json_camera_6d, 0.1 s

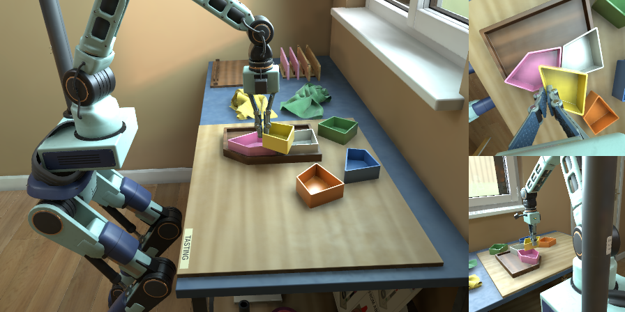R 81 -73 1186, 6 87 48, 100 -2 -9, 3. Base. Camera 642, -5 -87 -49
{"arm": {"position": [0.081, -0.073, 1.186], "rotation": [0.067, -0.486, 0.871, 0.996, -0.024, -0.090], "gripper": 0.003}, "base": [0.000, 0.000, 0.000]}

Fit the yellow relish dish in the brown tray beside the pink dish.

{"arm": {"position": [0.072, -0.102, 1.236], "rotation": [-0.167, -0.470, 0.867, 0.984, -0.139, 0.114], "gripper": 0.000}, "base": [0.000, 0.000, 0.000]}
